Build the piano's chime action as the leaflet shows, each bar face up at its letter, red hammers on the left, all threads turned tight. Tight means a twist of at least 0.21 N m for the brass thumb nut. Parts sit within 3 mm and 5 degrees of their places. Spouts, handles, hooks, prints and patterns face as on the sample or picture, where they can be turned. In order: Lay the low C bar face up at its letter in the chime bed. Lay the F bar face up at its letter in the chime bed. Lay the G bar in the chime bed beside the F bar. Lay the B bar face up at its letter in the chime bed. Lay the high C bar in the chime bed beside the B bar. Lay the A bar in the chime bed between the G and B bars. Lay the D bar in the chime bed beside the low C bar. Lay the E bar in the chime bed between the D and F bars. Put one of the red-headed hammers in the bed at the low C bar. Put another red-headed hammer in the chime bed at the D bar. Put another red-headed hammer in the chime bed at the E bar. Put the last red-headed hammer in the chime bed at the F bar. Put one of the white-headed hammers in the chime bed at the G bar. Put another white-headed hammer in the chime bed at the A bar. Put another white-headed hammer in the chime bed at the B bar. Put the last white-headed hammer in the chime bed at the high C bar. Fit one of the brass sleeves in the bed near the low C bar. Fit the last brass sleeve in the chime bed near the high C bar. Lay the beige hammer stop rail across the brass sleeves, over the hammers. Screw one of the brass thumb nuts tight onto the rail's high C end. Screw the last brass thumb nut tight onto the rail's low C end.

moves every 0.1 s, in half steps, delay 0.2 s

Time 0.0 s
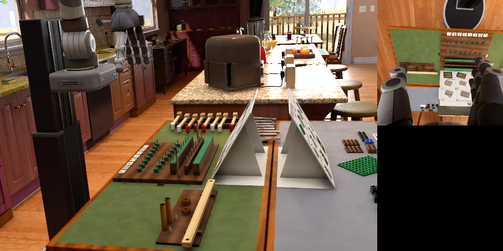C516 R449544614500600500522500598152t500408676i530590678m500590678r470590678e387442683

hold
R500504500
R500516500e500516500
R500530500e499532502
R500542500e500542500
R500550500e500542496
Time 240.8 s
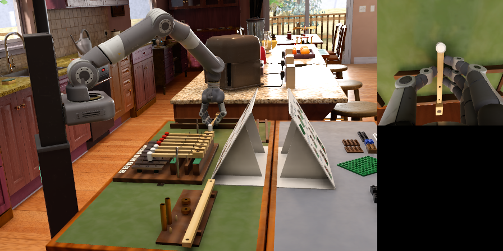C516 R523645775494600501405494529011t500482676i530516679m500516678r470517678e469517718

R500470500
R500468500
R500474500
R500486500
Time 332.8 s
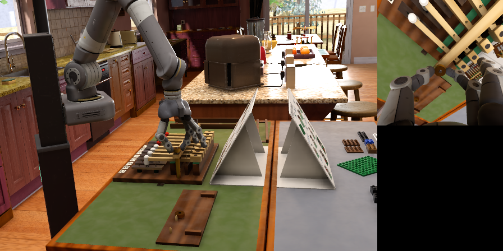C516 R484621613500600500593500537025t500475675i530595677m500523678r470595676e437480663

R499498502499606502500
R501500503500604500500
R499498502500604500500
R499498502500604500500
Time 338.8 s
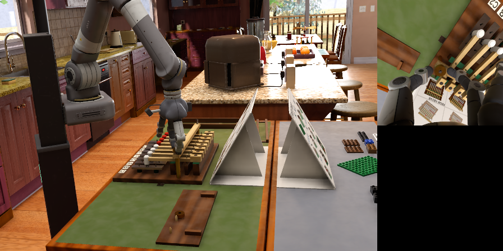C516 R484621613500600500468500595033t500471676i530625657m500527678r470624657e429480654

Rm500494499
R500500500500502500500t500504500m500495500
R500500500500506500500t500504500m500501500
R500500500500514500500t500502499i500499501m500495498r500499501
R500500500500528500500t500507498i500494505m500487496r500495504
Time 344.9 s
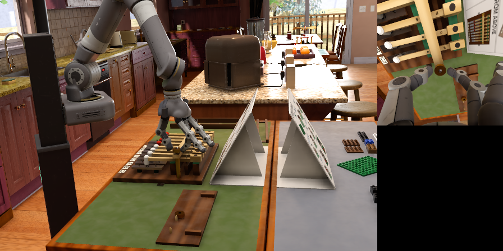C516 R484621613500600500592500461033t500471676i530625657m500527678r470623659e441482669

R500500500500394500500
R500500500500394500500
R498500499500396500500
R498500499500396500500
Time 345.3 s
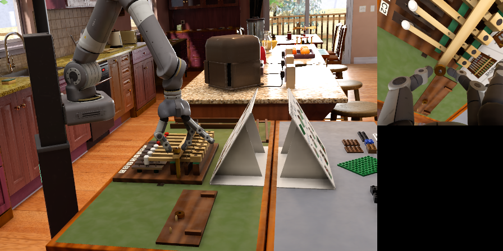C516 R484620613500600500587500549033t500471676i530625657m500527678r470623659e435480662

R500500500500396500500
R500502500500396500500
R500502500500396500500
R500500500500402500500
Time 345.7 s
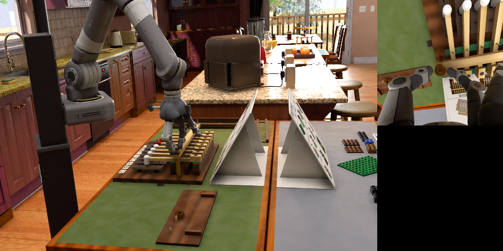C516 R484621613500600500535500594033t500471676i530625657m500527678r470622659e432480658

R500500500502440501500
R500500500502480501500
hold
hold
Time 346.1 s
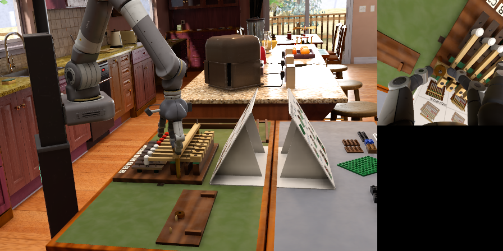C516 R484621613499600500469500595033t500471676i530625657m500527678r470622659e429480653

Rt500504500m500496500r500502498
Rt500505500m500495500
R500500500500504500500m500495500
R500500500500506500500t500505500m500499500
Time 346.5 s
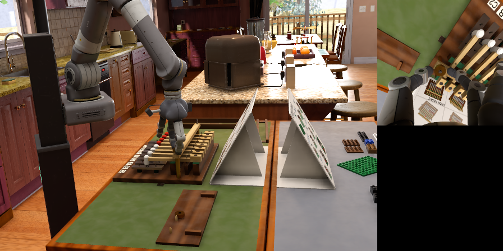C516 R484621613499600500469500595032t500471676i530625657m500526678r470622659e429480653

R500500500500514500500t500503499i500499501m500495498
R500500500500528500500t500507497i500496504m500487495r500499500
R499502502500560500500t500512495i500493506m500479492r500496504e514500520
R499500502498592499500i500491507m500479492r500493505
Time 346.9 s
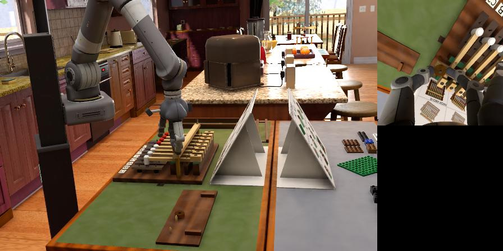C516 R484621613500600500474500597026t500475676i530625657m500524678r470621660e429480653

R500500500498604499500t500512496i500491507r500493505
R500500500500606500500i500494504r500492506
R500500500500608500500i500497502r500492505
R500500500500608500500r500493504
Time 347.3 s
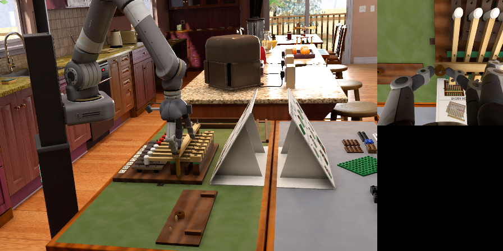C516 R484621613500600500534500594023t500476675i530612668m500522677r470614666e433480658

R500500500500608500500
R500500500500608500500i500502498r500495503
R500500500500608500500r500494503
R500500500500606500500
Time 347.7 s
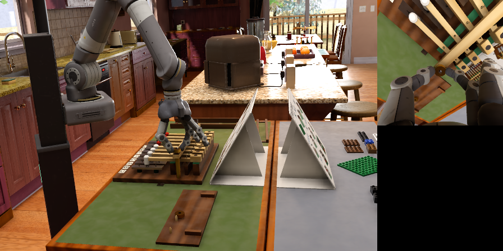C516 R484621613500600500596500529023t500476675i530605672m500522677r470605672e438481665

R500500500500606500500
R498500499500608500500r500496502e529510535
R498500499500608500500
R500500500500606500500
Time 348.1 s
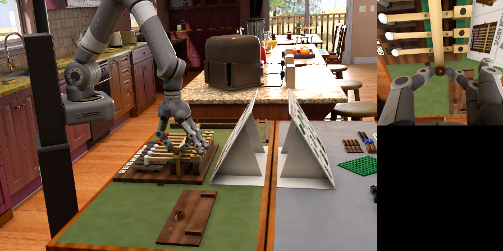C516 R484621613500600500586500449023t500476675i530602674m500522677r470599675e443483671

R498500499500606500500
R498500499500608500500
R500500500500608500500
R500500500500608500500
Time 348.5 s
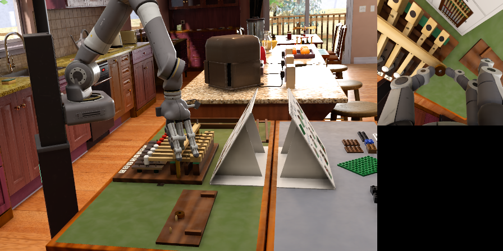C516 R484621613500600500531500405023t500476675i530602674m500522677r470596676e448485676

R497500501499608502500
R497500501499606502500
R499500502500606500500
R499500502500606500500
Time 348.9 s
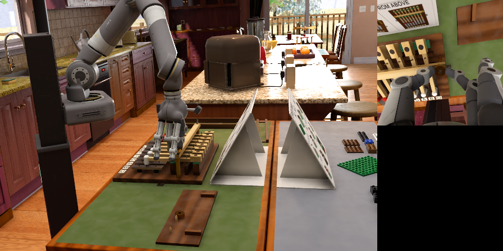C516 R484621613500600500442500418023t500476675i530602674m500522677r470596676e457492687

R499500502500606500500e540550548
R499500502500608500500
R499500502499608502500
R499500502500606500500
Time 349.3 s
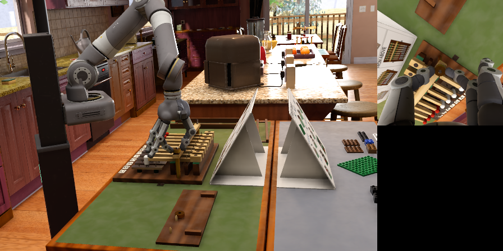C516 R484621613500600500403500476023t500476675i530602674m500522677r470596676e463499694

R499500502500606500500
R500500500500600500500
R502500501500562500500
hold
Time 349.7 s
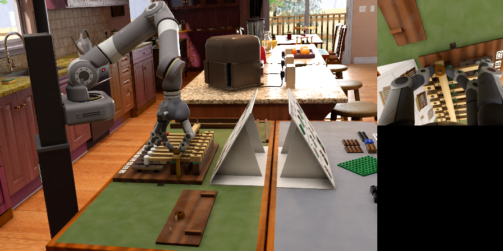C516 R484621613500600500417500555023t500475675i530602674m500522677r470596676e471512703

R500500500502502501500
hold
hold
R500500500500496500500t500510497i500505497m500485495r500499500
